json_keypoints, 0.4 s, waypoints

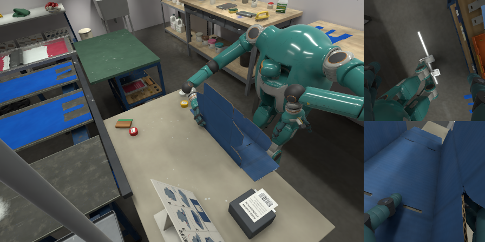R 511 -60 31, 1 88 -48, 92 18 35, 69, tips 0 -43 145, 12 43 147, -12 43 147. L 280 273 93, -20 11 -97, 87 -44 -23, 126, tips 0 75 145, 12 -74 147, -12 -75 147. Base. Camera 979 591 817, -31 -65 -69, -86 50 -9
{"right": {"points": [509.8, -165.3, 88.5, 469.6, -67.9, 15.7, 551.8, -51.9, 46.5], "thumb": [0.0, -43.2, 145.3], "index": [11.5, 43.3, 146.5], "middle": [-11.5, 43.1, 146.9]}, "left": {"points": [304.2, 260.4, 210.0, 343.4, 241.2, 76.4, 216.2, 304.9, 110.0], "thumb": [0.0, 75.4, 145.4], "index": [11.5, -73.9, 146.8], "middle": [-11.5, -74.5, 146.6]}, "base": [0.0, 0.0, 0.000]}

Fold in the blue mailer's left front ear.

{"right": {"points": [507.6, -164.5, 73.7, 468.0, -68.4, -2.3, 553.1, -51.7, 31.4], "thumb": [0.0, -50.3, 146.1], "index": [11.5, 36.7, 146.3], "middle": [-11.5, 42.9, 146.9]}, "left": {"points": [347.5, 255.9, 185.8, 387.4, 235.9, 52.6, 260.4, 300.6, 85.0], "thumb": [0.0, 75.3, 145.5], "index": [11.5, -73.7, 146.6], "middle": [-11.5, -73.6, 146.4]}, "base": [0.0, 0.2, 0.000]}
